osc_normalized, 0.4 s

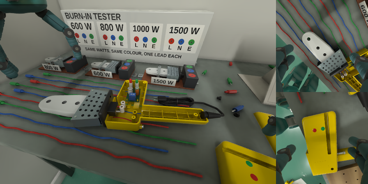R 284 -179 76, 1 1 -100, 96 -27 1, 104, tips 0 -61 146, 12 59 147, -12 60 147. L 366 272 147, -1 0 -100, 80 -60 0, 110, tips 0 64 146, 12 -63 147, -12 -63 147. Base. Head 14 40. Camera 191 20 246, 75 18 -64, 23 -97 0

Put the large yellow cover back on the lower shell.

[-0.031, -0.055, -0.013, 0.005, -0.003, 0.109, -0.65, 0.000, 0.000, 0.000, 0.000, 0.000, 0.000, 0.000, 0.000, 0.000, 0.000, 0.000, 0.000, 0.000, 0.000, 0.000, -0.73, 0.000, 0.000, 0.000, 0.000, 0.000, 0.000, 0.000, 0.000, 0.000, 0.000, 0.000, 0.000, 0.000, 0.000]
